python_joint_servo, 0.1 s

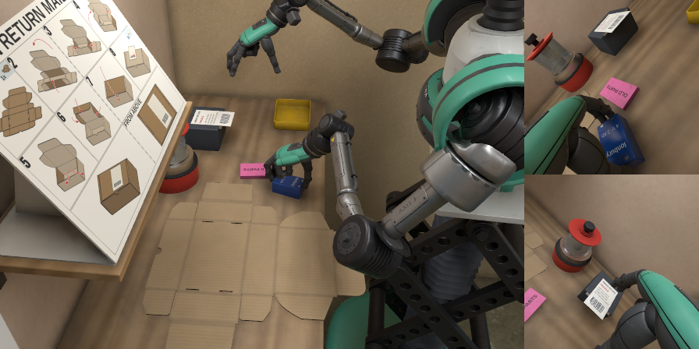R joints 32 43 -10 111 50 -88 8, 512 -270 241, 0 0 -100, 96 29 0, 96, tips 15 -12 123, 23 106 124, 6 106 125, -10 40 66, -21 39 60. L joints 35 13 -73 103 0 -83 64, 380 -93 35, 2 0 -100, -98 20 -2, 71, tips 16 -5 124, 24 -91 125, 6 -92 125, -10 -43 56, -22 -42 51. Torso joints 319. Base. Camera 238 883 839, 17 -76 -62, -98 -22 0
right.servo_j([0.555, 0.754, -0.181, 1.932, 0.867, -1.535, 0.137])
right.gripper.move(0.096)
right.move_thumb(0.015, -0.012, 0.123)
right.move_index(0.023, 0.106, 0.124)
right.move_middle(0.006, 0.106, 0.125)
right.move_ring(-0.010, 0.040, 0.066)
right.move_little(-0.021, 0.039, 0.060)
left.servo_j([0.609, 0.219, -1.282, 1.805, -0.006, -1.454, 1.125])
left.gripper.move(0.071)
left.move_thumb(0.016, -0.005, 0.124)
left.move_index(0.024, -0.091, 0.125)
left.move_middle(0.006, -0.092, 0.125)
left.move_ring(-0.010, -0.043, 0.056)
left.move_little(-0.022, -0.042, 0.051)
torso.move(0.319)
base.move(0.000, 0.000, 0.000)

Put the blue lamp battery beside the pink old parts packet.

left.servo_j([0.608, 0.219, -1.284, 1.807, -0.009, -1.454, 1.127])
left.gripper.move(0.073)
left.move_thumb(0.015, -0.004, 0.124)
left.move_index(0.024, -0.093, 0.125)
left.move_middle(0.005, -0.092, 0.125)
left.move_ring(-0.011, -0.042, 0.056)
left.move_little(-0.021, -0.041, 0.051)
